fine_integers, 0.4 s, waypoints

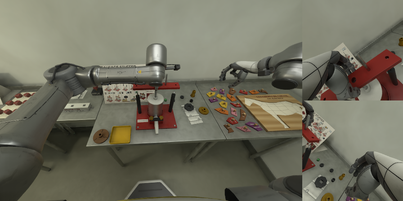R 559 -429 313, 17 5 -99, 95 25 17, 37, tips 14 24 134, 26 78 136, 6 77 135, -11 43 71. L 614 -64 269, -1 0 -100, -100 1 1, 42, tips 14 -20 134, 25 -78 136, 7 -79 136, -11 -79 132. Base. Head -3 46. Camera 136 -7 637, 69 -4 -72, -5 -100 0
55883,-42916,31325,18455,24038,2093,3750,1420,2391,13395,2592,7791,13569,635,7731,13496,-1077,4336,7089,61419,-6369,26908,22053,-22270,-131,4215,1360,-2036,13420,2504,-7843,13554,700,-7899,13563,-1102,-7915,13165,0,0,0,-542,8027

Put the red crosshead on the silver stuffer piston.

55870,-42902,31330,18455,24036,2090,3753,1428,2347,13396,2590,7794,13567,633,7734,13492,-1075,4320,7086,61419,-6365,26508,22057,-22269,-129,2688,1460,-5137,12520,2356,-6079,13154,643,-6810,13265,-1167,-7398,13072,-11,-2,1,-545,8027
